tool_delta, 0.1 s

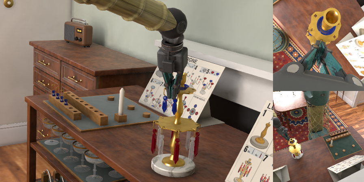R 141 363 1370, 13 94 31, 92 0 -38, 2. Base. Camera 657, 2 26 96, 100 -7 0

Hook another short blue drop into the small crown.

R499502500500500500498 B500500500
